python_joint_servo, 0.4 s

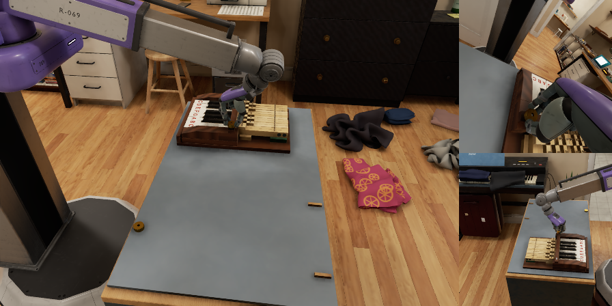R joints -8 73 214 18 -105 -150, 599 122 103, 0 0 -100, -92 39 0, 17, tips 14 30 122, 24 62 123, 6 61 123, -8 28 64, -17 31 57. Torso joints 688. Base. Camera 699 -758 663, -9 79 -61, 99 12 0
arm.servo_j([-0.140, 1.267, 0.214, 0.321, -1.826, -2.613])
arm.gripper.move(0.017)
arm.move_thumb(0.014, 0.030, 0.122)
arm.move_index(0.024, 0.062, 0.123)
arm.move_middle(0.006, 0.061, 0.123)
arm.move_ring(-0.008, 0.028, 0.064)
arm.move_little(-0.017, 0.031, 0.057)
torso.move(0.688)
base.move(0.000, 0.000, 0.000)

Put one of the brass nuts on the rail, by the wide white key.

arm.servo_j([-0.036, 1.234, 0.152, 0.621, -1.465, -2.004])
arm.gripper.move(0.002)
arm.move_thumb(0.016, 0.043, 0.118)
arm.move_index(0.023, 0.057, 0.122)
arm.move_middle(0.006, 0.056, 0.121)
arm.move_ring(-0.008, 0.028, 0.063)
